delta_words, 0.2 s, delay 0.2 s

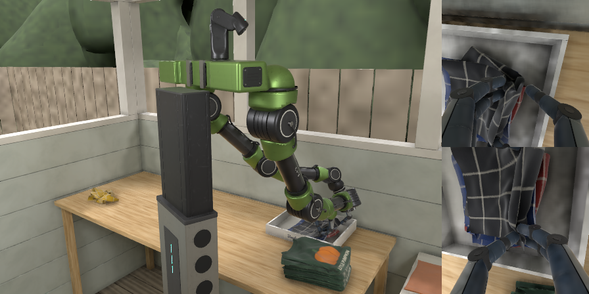R 439 794 1542, -16 94 29, 78 30 -55, 1, tips 0 -2 144, 12 11 147, -12 22 145. L 546 791 1628, -4 98 21, 80 16 -58, 32, tips 0 25 145, 12 -24 146, -12 -24 147. Base. Camera 1659, -1 25 97, 100 2 0

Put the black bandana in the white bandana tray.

R right 3 near 2 tipnear 3 cw 1 tipright 4 open 33t500476502i500515500m500503502 L right 0 tipaway 0 open 1t500501500i500500500m500500500 B500500500
